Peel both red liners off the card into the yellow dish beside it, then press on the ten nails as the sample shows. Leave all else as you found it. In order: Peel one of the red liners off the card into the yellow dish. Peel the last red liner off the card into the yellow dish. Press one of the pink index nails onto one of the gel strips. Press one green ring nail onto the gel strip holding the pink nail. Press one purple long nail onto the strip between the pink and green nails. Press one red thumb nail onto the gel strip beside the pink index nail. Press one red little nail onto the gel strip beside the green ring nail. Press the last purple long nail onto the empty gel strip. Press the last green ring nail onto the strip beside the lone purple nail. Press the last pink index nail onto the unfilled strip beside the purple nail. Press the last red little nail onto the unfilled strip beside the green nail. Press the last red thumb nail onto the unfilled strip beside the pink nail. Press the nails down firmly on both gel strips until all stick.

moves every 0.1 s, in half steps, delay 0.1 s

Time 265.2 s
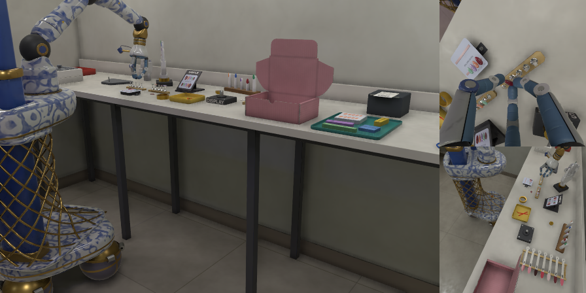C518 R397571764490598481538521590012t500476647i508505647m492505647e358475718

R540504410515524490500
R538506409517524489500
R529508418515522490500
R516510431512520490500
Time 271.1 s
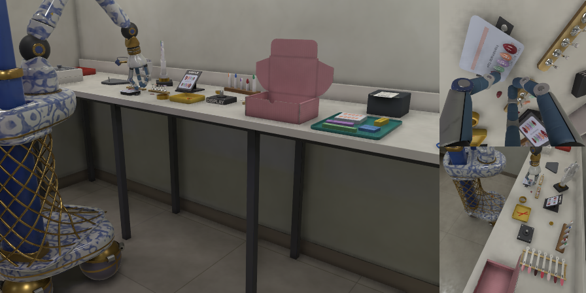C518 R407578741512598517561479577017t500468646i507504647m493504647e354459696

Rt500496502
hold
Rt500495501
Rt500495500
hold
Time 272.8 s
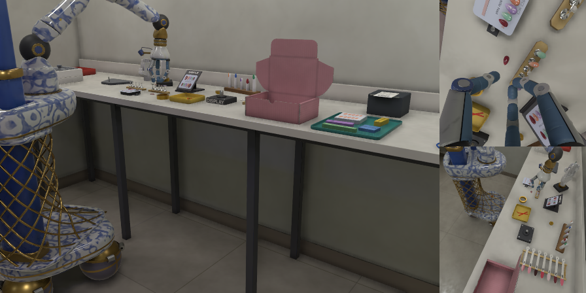C518 R431572737490599490561514578018t500466647i507504647m493504647e374480706

R531516523485500510500
R518516521490500506500
R510512515495500502500
R505506507497500501500
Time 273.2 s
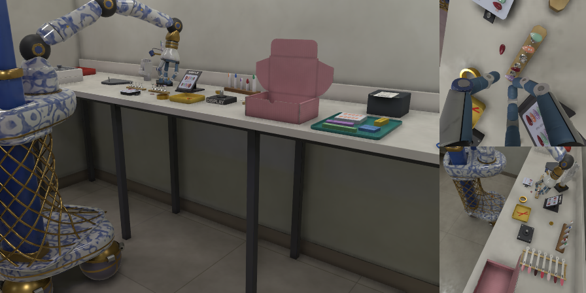C518 R437574741483597480560526576018t500466647i507504647m493504647e380493712

R503502504
hold
hold
hold
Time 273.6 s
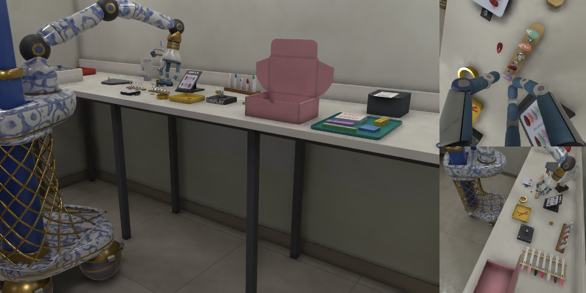C518 R437575741483596480560527576018t500466647i507504647m493504647e381494712

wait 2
R498506499
R497510496
R496512495
R496512495
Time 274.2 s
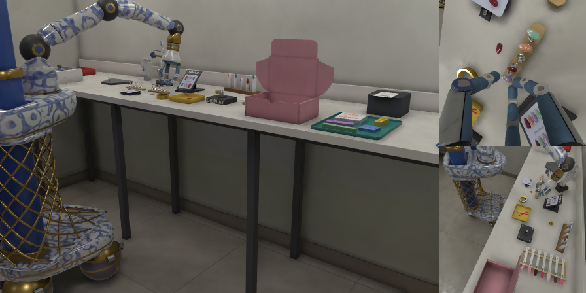C518 R437577741483596480560527576018t500466647i507504647m493504647e381494712

R496510495500502500500
R496508498
hold
R498502499
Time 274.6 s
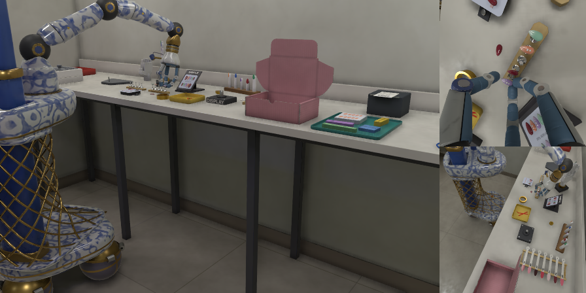C518 R436579740483596480561527575018t500466647i507504647m493504647e381493712

hold
hold
R500500500m501499500
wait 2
Rt500502500
Rm501499499
hold
Rt500502500
Rt500502500
Rt500502500
Rt500502500
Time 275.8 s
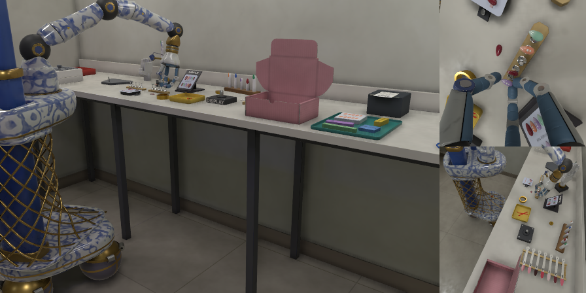C518 R436579740483596480561527575015t500470647i507504647m493504647e381493712

Rt500502500
Rt500503500
hold
hold
hold
hold
Ri498500499
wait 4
R500498500
hold
R501498498
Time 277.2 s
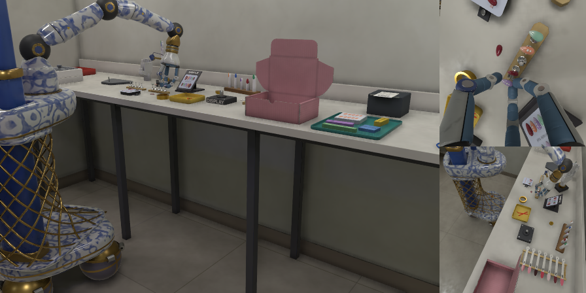C518 R436579740483596480561527575015t500471647i507504646m492504647e381493712

R501496498
R500496500
R500496500
hold
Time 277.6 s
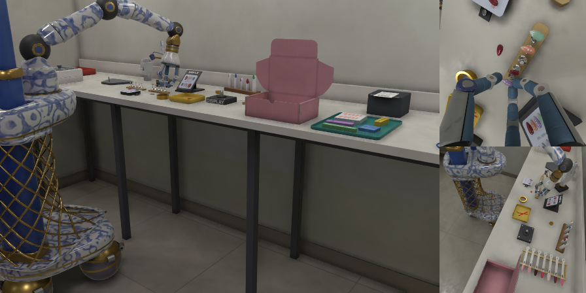C518 R436578740483596480561527575015t500471647i507505646m492504647e380493712

R500498500
hold
hold
hold
R500486500
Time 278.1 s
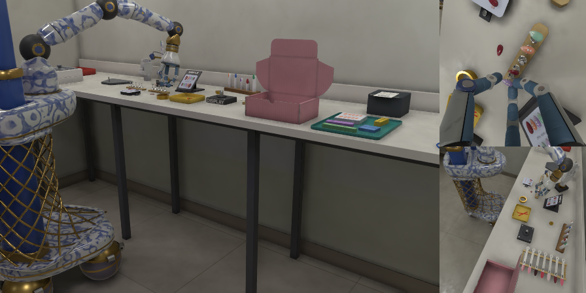C518 R436578740483596480560527575015t500471647i507505646m492505647e380493712

R497474501
R485468499501500498500
R465470498504500497500
R439480500508500493500
